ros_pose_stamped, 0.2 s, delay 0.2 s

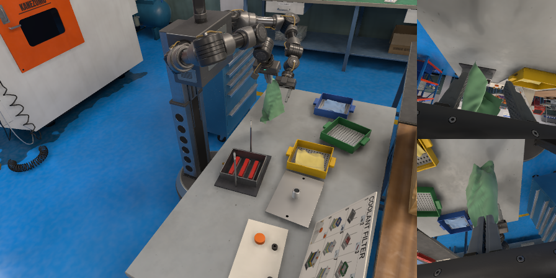R 453 -95 347, 0 42 -91, -100 -1 0, 2. L 452 94 133, 1 -79 -61, 100 1 0, 59. Base. Camera 874 -1262 1041, -43 63 -64, 86 50 -9
right_pose: {position: {x: 0.4535, y: -0.0952, z: 0.3468}, orientation: {x: -0.693, y: 0.688, z: 0.153, w: 0.152}}
right_gripper: {position: 0.0018}
left_pose: {position: {x: 0.4518, y: 0.0942, z: 0.1330}, orientation: {x: 0.633, y: 0.638, z: -0.308, w: 0.313}}
left_gripper: {position: 0.0588}
base: {forward: 0.0000, left: 0.0000, turn_left: 0.000}

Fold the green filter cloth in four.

right_pose: {position: {x: 0.4534, y: -0.0952, z: 0.3468}, orientation: {x: -0.694, y: 0.687, z: 0.153, w: 0.152}}
right_gripper: {position: 0.0000}
left_pose: {position: {x: 0.4638, y: 0.0888, z: 0.1394}, orientation: {x: 0.641, y: 0.618, z: -0.332, w: 0.311}}
left_gripper: {position: 0.0558}
